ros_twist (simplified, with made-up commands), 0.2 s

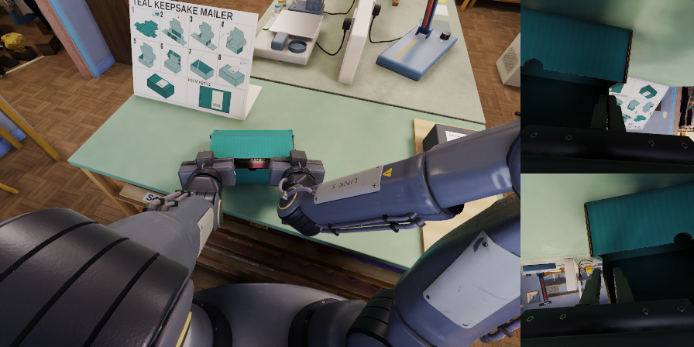R 443 -76 101, 91 -1 -42, 4 100 6, 19. L 442 112 101, 91 3 -42, -6 100 -7, 2. Base. Head 0 54. Camera 44 0 577, 58 0 -81, 0 -100 0

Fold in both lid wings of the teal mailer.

right_twist: {linear: {x: 0.000, y: 0.000, z: 0.000}, angular: {x: 0.00, y: 0.00, z: 0.00}}
right_gripper: {position: 0.023}
left_twist: {linear: {x: 0.000, y: 0.000, z: 0.000}, angular: {x: 0.00, y: 0.00, z: 0.00}}
left_gripper: {position: 0.000}
cmd_vel: {linear: {x: 0.000, y: 0.000}, angular: {z: 0.00}}
head: {pan: 0.00, tilt: 0.00}
